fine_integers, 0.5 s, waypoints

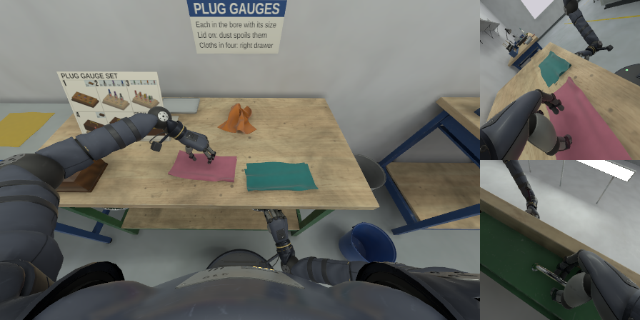R 356 -111 795, 89 28 -36, 34 11 93, 23, tips 15 28 124, 24 66 126, 6 66 125, -10 40 66, -21 39 59. L 514 160 953, -1 -1 -100, 11 99 -1, 49, tips 14 -15 124, 24 -79 125, 7 -79 125, -10 -40 66, -22 -39 59. Base. Head 0 54. Camera 123 0 1494, 58 0 -81, 0 -100 0
35590,-11088,79549,12681,17366,11917,2336,1493,2762,12442,2392,6597,12556,617,6599,12523,-982,4010,6619,-2100,3923,5947,51383,15983,95286,-1749,-31314,196,4894,1448,-1492,12398,2391,-7873,12538,677,-7899,12543,-959,-4008,6622,-2170,-3944,5917,0,0,0,15,9493

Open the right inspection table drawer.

35584,-11077,79578,12681,17365,11918,480,1501,3555,12444,2399,5405,12569,616,5604,12530,-989,4013,6597,-2161,3925,5985,51386,15978,95284,-1750,-31314,196,4905,1460,-1469,12398,2387,-7830,12541,672,-7868,12540,-965,-4036,6570,-2127,-3968,5847,19,1,-4,12,9492
